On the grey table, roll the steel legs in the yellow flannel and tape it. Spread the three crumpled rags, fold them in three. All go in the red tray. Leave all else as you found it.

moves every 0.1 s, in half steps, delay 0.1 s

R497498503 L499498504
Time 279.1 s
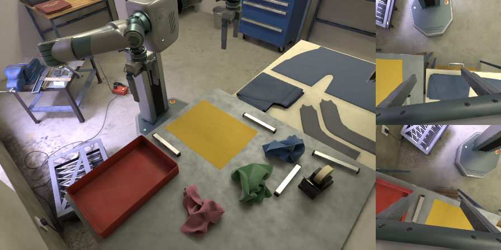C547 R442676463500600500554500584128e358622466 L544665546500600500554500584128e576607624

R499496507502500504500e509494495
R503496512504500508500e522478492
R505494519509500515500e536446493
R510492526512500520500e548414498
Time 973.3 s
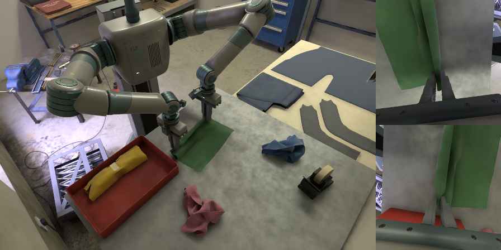C547 R471719415500600500575500434012e399616389 L509719458500600500425500567013e565607504

hold
R497500503
hold
hold
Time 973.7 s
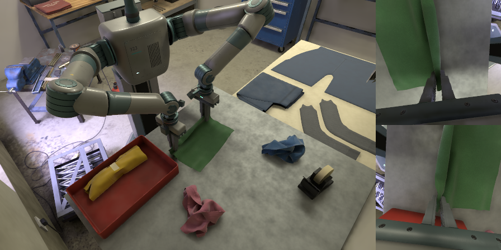C547 R470719416499600500575501434012e398616389 L508720459500600500425500566013e564607503

R499498502498500499500
hold
hold
hold
R499498502500500500514 L499498502500500500513
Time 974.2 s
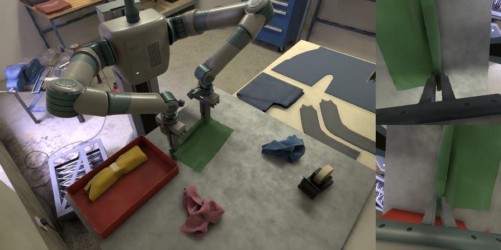C547 R470719416500600500575500434012e398616389 L508719459500600500425500566013e564607503

hold
hold
hold
R499498502500500500512 L499498502500500500513
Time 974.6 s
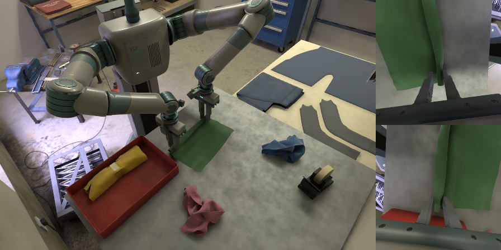C547 R470719416500600500575500434026e398616389 L508719459500600500425500566026e564607503

hold
hold
hold
R500490503500500500506 L499490502498500499505
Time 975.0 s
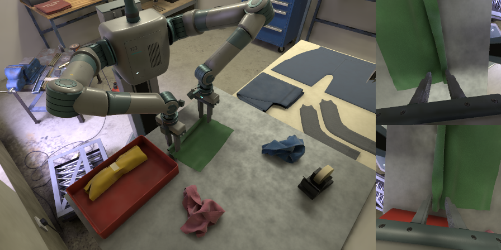C547 R470719416500600500575500434038e398616389 L508719459500600501425500566039e564607503

R500476503 L499478502
R499458502 L499458502
R499442502 L499442502e497464523
R504442498 L503442500e498468524
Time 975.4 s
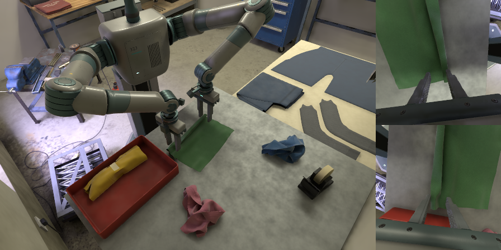C547 R470717416500600500575500434044e398615389 L508717459501600500425501566044e564605504

R513458490500498500500 L515458494502498501500e502480522
R529476480500496500503 L528478484502496501503
R545488467500494500500e530504504 L544488474500494503500
R557490458500494500500e537508504 L552490470499494502500
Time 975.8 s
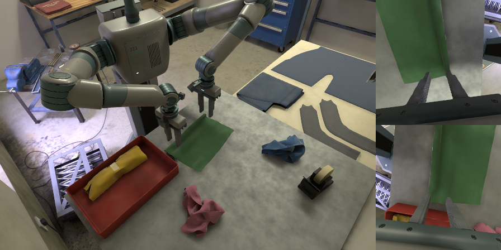C547 R472709415500600500576500435045e397611390 L510709458500600500424500565047e564601508

R561490456500494500500e542510505 L558488467500492500500
R562488455500494500500e546514506 L559488468500492500500
R559488455500492500500e546516506 L558490467500492500500
R558492454e546518506 L555496467500494500500
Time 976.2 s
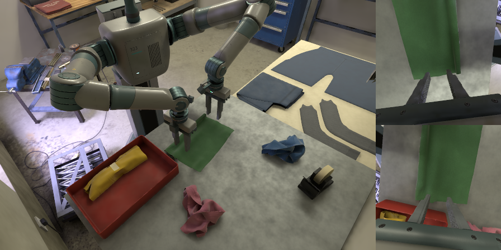C547 R482708407499600501578501438047e403612391 L519707452499600500422499562047e567602511

R555502457500492500500 L551506469500494500500
R551514459 L545518469
R544528464 L538532472
R536540468 L531540474
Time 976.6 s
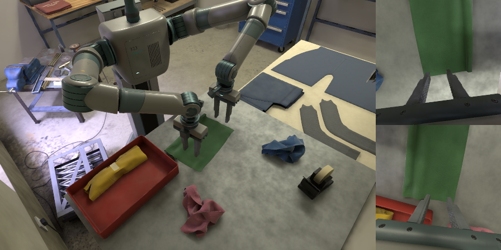C547 R492708399499600501581502441047e412617392 L528709446499600501419498559047e569606512

R530546473 L523542478
R522544479 L519538482
R515534484 L513530487
R509524492 L509522492
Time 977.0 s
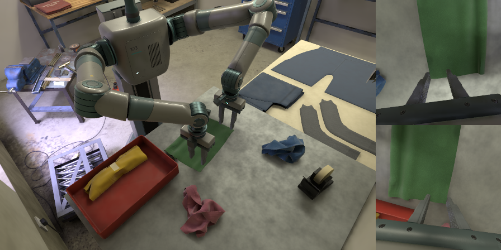C547 R497715394499600501581502441047e416622392 L532715442499600501419499559047e570610510

hold
hold
hold
hold
